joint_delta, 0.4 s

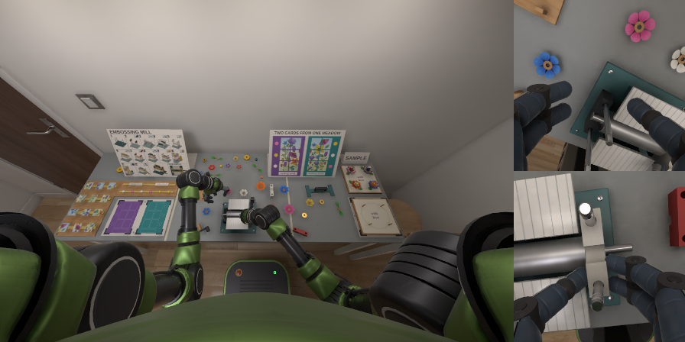R joints -39 -14 108 23 -57 118, 373 27 87, 30 -2 -95, -3 -100 1, 13, tips 0 -17 145, 12 13 146, -12 14 146. L joints 7 -4 107 39 -91 110, 461 199 132, 1 0 -100, 37 -93 0, 52, tips 0 35 145, 12 -34 147, -12 -34 146. Torso joints 746. Base. Head 0 57. Camera 102 1 938, 54 0 -84, 0 -100 0

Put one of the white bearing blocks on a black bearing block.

R500499495502506497487t500511496i500489496m500492497 L500500501500499500500t500501500i500500500m500500500 B500500500
